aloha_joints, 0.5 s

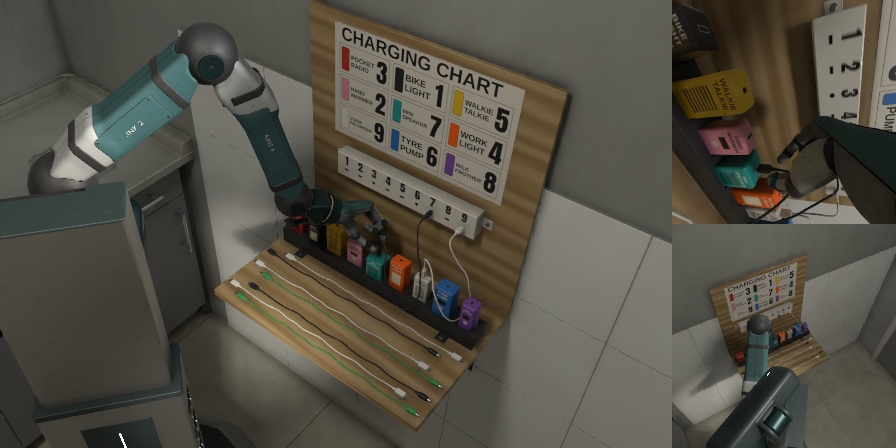R joints 86 47 118 -42 -46, 81 -578 980, -41 -47 -79, 62 -77 13, 8, tips 15 31 125, 15 63 125, 7 44 74. Torso joints 784. Base. Camera -923 -260 1989, 72 -16 -67, -22 -98 0
[1.510, 0.822, 2.059, -0.729, -0.807, 0.08, 0.015, 0.031, 0.125, 0.015, 0.063, 0.125, 0.007, 0.044, 0.074, 0.784, 0.000, 0.000, 0.000]

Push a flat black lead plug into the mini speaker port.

[1.514, 0.827, 2.052, -0.728, -0.810, 0.00, 0.015, 0.037, 0.125, 0.015, 0.057, 0.125, 0.007, 0.044, 0.074, 0.784, 0.000, 0.000, 0.000]
